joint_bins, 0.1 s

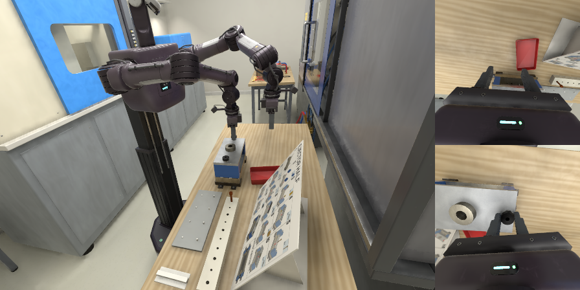R joints 95 -7 -110 85 -70 7 -20, 399 99 148, 0 0 -100, -39 92 0, 29. L joints 107 14 -118 69 -73 24 -21, 588 106 237, 0 0 -100, 25 -97 0, 62. Torso joints 855. Base. Camera 806 -739 624, -45 75 -49, 88 47 -10

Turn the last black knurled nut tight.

130 128 128 129 129 130 171 51 129 128 128 128 127 129 128 143 126 128 128 128
